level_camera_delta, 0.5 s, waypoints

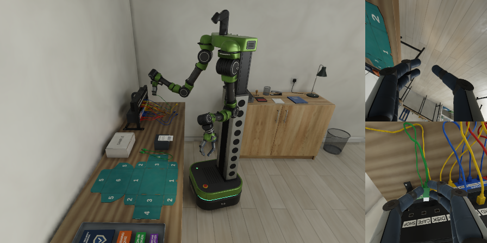R -291 707 1974, -8 100 0, -16 -2 -99, 8, tips 0 -13 145, 12 11 147, -12 12 147. L 153 825 1103, -24 88 -41, 93 33 16, 22, tips 0 20 146, 12 -19 147, -12 -19 147. Base. Camera 1706, 0 46 89, 100 1 0

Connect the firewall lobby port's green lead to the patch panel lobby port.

R466517446501477499492t500508497i500494497m500493497 L500500500500500500499t500500500i500500500m500500500 B500500500
